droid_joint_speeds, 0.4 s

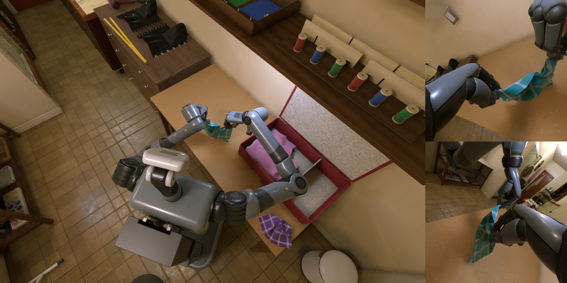R joints 49 61 -40 111 104 -62 -34, 544 -82 230, 3 17 -98, 12 98 18, 0, tips 17 47 123, 24 57 124, 6 44 123, -14 42 56. L joints 31 18 -31 120 10 -107 45, 544 78 228, -1 0 -100, -100 0 1, 0, tips 17 -47 120, 24 -58 125, 6 -48 121, -14 -43 57. Torso joints 659. Base. Camera -77 -187 1218, 45 15 -88, 32 -95 0

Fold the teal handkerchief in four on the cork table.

[0.00, 0.00, 0.04, -0.07, 0.11, -0.10, -0.16, 1.00, 0.000, 0.000, 0.000, 0.000, 0.000, 0.000, 0.000, 0.000, 0.000, 0.000, 0.000, 0.000, 0.00, 0.04, 0.03, 0.03, 0.04, -0.01, -0.01, 1.00, 0.000, 0.000, 0.000, 0.000, 0.000, 0.000, 0.000, 0.000, 0.000, 0.000, 0.000, 0.000, -0.001, 0.000, 0.000, 0.000]
